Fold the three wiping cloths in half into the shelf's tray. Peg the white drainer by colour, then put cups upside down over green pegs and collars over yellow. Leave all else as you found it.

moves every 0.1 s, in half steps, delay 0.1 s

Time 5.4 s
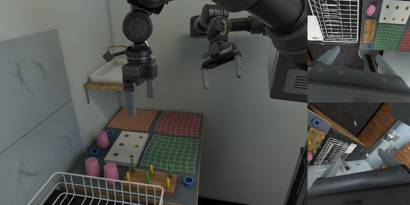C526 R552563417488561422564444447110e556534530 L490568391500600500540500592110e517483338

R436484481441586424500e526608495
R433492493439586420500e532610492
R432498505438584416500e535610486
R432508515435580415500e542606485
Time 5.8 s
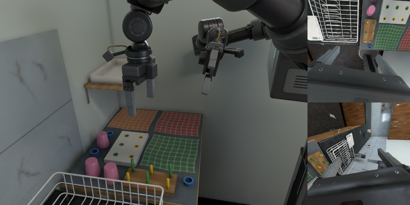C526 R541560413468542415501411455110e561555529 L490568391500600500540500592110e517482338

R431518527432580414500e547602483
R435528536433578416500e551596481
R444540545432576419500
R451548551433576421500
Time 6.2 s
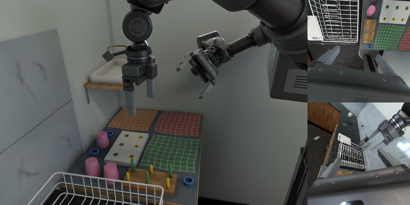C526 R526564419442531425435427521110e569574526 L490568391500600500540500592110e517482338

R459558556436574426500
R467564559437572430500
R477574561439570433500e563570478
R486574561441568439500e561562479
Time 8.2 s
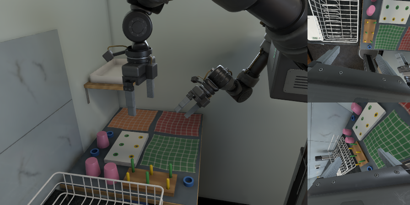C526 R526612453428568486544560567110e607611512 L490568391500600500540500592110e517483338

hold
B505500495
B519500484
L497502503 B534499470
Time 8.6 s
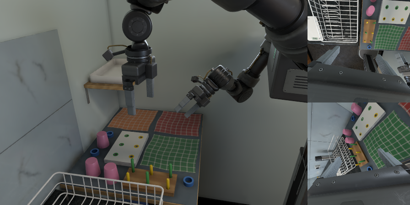C526 R525611454428568487544560567110e607611512 L489568392500600500540500591110e516483339

R489506509 L488506512 B544498460
B546498459
B538499468
B522500482
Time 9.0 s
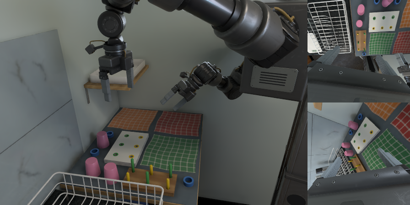C526 R511612476427568494551560561110e602611521 L468569418501600500550500586110e492483359

R516490486 L519490483
hold
hold
hold
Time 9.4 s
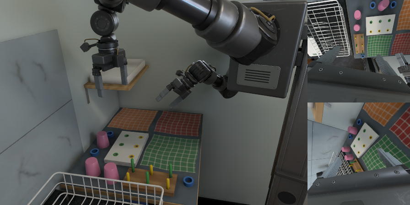C526 R508612480427568496553560560110e599611525 L464569423501600499552500586110e486482364

hold
R481512517 L479512521
hold
hold
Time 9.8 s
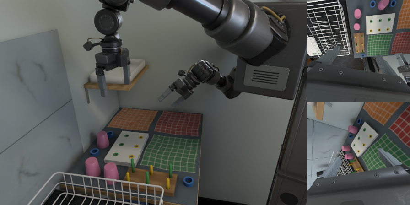C526 R510612479427568496552560560110e599611524 L466568422500600500552500585110e486483365

hold
hold
hold
R494508507e500506500 L494508507
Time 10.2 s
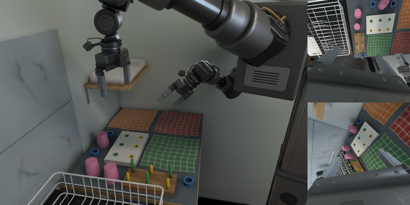C526 R511611478427568496552560561110e599611524 L467568421500600500552500586110e485483365

R492524506e500520500 L492524506e501520502
R496540502e500536500 L496540502e498536501
R503550497e497540512 L503548497e498548501
R505552496e494538520 L505552496e498552501
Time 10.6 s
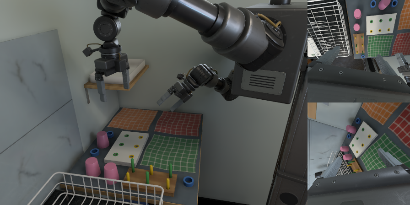C526 R510617479427568496552560560110e599615525 L466574422500600500552500585110e485486365

R502552499e496540515 L502552499e498550501
R499542503e504550489 L499542503e500544500
R498526501e509548472 L499526503e504530500
Le504514498
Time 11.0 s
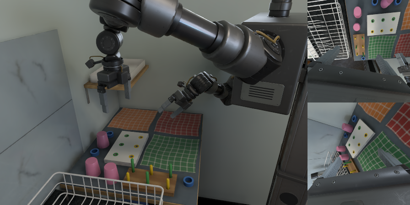C526 R510626479427568496552560561110e599623527 L466583422500600500552500586110e485496365

hold
hold
hold
hold
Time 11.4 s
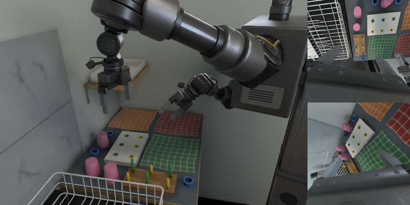C526 R510626478427568496552560561110e599627524 L466583421500600500552500586110e485498365

R499504503499502498500 L501504502500502500500
R502504504498504496496 L507508501500506500496
R505508506498506495500 L514516502500512500500
R508512507495510494491 L520524506500516500491
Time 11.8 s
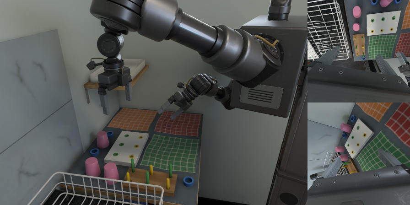C526 R510627479428569497554560559107e600627523 L467584422500600500554500584106e485498365

R508520514493516490500 L526534510500522500500
R510524517492520486494 L531542515500528500494
R511528519490522483500 L537552514500536500500
R514530520489526481493 L542558514500538500493
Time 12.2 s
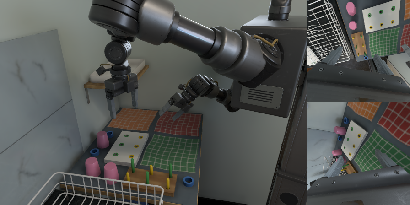C526 R512631482433574501565558550095e602629519 L472591424500600500567500574095e483501367

R515532519489526481500 L546560514500540500500
R516532521489526481494 L547560516500540500494e477540522
R514534522489526481500 L545560517500540500500e477544526
R514532522489526481493 L545560517500540500493
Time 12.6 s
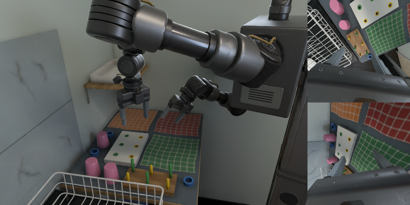C526 R515638486444583505579551533082e605630511 L481603427500600500585500553082e480507371

R514532522489528481500 L545560517500540500500
R516532521488528479494 L545560517502542499494
R515532519488526479500 L544560515500540500500
R515530519489526481494 L546562514500540500494
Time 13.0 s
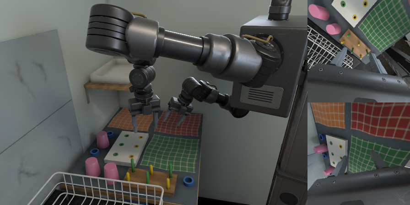C526 R518644490457590507590541513069e606631506 L490615430500600500596500527069e475515379

R515530519489526481500 L545560517500540500500
R515528518490526483500 L542556516500538500500
R509520511494516487500 L526536510500524500500e494524536
R504508505e497498512 L512514503
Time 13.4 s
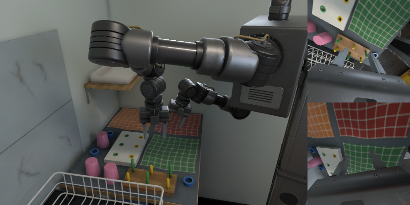C526 R521650493470595507595530494063e605631502 L498627433499600499600501501063e472524389

R502500499499502498495e497498521 L503502501502502499495
R505506502498508495500e495500518 L510514502502512499500
R508516507492518488497 L520534506500528500497
R509524509490522483500 L526548510500534500500e494550531
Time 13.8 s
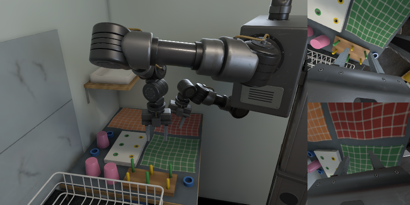C526 R521651494473596507596527491058e605631505 L500629433500600500600500497058e472526391

R507524506490520483500 L525552513500530500500e495564527
R507526501493512485500 L523558512500518500500e497570521
R506526499497504488500 L523562507
R505520498e496504511 L518548505
